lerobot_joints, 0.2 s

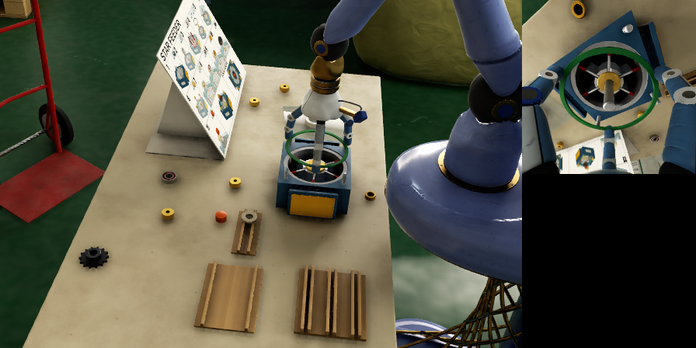R joints -14 20 -19 132 13 29 -57, 393 -13 117, 0 0 -100, 74 67 0, 131, tips 0 -74 147, 63 37 146, -63 37 146. Torso joints 589. Base. Camera 167 1191 980, 22 -76 -61, -95 -31 4
{"j1.pos": -14.4, "j2.pos": 20.2, "j3.pos": -18.6, "j4.pos": 132.0, "j5.pos": 13.2, "j6.pos": 29.3, "j7.pos": -56.7, "grip.pos": 92, "thumb_x.pos": 0.0, "thumb_y.pos": -73.5, "thumb_z.pos": 146.5, "index_x.pos": 63.4, "index_y.pos": 36.8, "index_z.pos": 146.3, "middle_x.pos": -63.3, "middle_y.pos": 37.1, "middle_z.pos": 146.0, "t1.pos": 589.0, "forward.pos": 0.0, "left.pos": 0.0, "turn_left.pos": 0.0}

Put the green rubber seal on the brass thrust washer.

{"j1.pos": -14.8, "j2.pos": 22.5, "j3.pos": -17.6, "j4.pos": 134.2, "j5.pos": 13.8, "j6.pos": 23.5, "j7.pos": -56.1, "grip.pos": 82, "thumb_x.pos": 0.0, "thumb_y.pos": -71.3, "thumb_z.pos": 147.3, "index_x.pos": 61.4, "index_y.pos": 34.9, "index_z.pos": 146.3, "middle_x.pos": -61.5, "middle_y.pos": 36.3, "middle_z.pos": 146.7, "t1.pos": 588.9, "forward.pos": 0.0, "left.pos": 0.0, "turn_left.pos": 0.0}
